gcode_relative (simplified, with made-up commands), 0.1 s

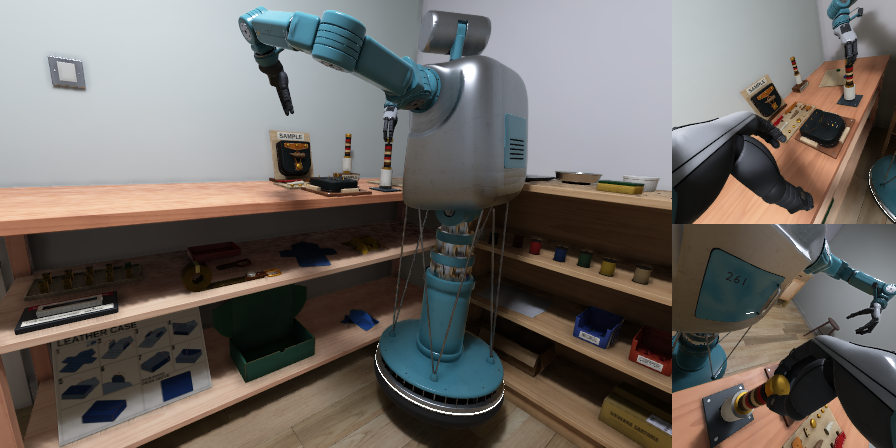R 383 -80 1041, 0 -1 -100, -43 90 -1, 25, tips 14 26 124, 24 67 125, 6 66 125. L 356 450 1102, -19 -28 -94, -82 58 0, 81, tips 15 1 124, 21 -95 126, 5 -95 125. Base. Camera -459 1005 996, 70 -67 -24, -68 -73 5

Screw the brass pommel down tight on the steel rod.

T1 G91 G1 X0.0 Y0.0 Z0.0 A-0.1 B-0.2 C-11.6 S10.4
T2 G91 G1 X0.0 Y0.0 Z0.0 A0.0 B0.0 C0.0 S80.7
